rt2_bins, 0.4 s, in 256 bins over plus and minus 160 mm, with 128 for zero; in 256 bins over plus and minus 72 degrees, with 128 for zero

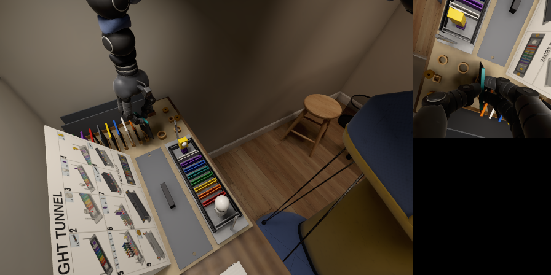R 715 -421 173, 5 3 -100, 76 64 6, 0, tips 0 -12 176, 15 11 178, -15 11 178. Base. Camera 549 94 663, -9 -62 -78, -99 13 1

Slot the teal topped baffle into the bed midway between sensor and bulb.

0 72 182 128 127 128 178 255 128 128 128 128 128 128 128 128 128 128 128 128
